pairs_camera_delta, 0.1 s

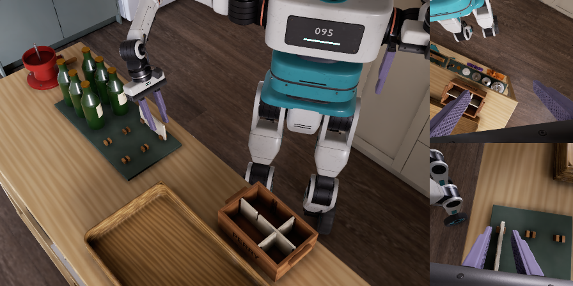R -183 -67 1471, 24 81 54, -73 51 -44, 40. L 438 -114 1001, 0 66 75, 97 18 -16, 128. Base. Camera 1140, 0 -66 -75

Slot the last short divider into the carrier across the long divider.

R: position x=+0 y=+10 z=+11 rotation rx=-0.1 ry=-0.1 rz=+0.1 | L: position x=+0 y=+0 z=+0 | base forward=+0 left=+0 turn_left=+0.0
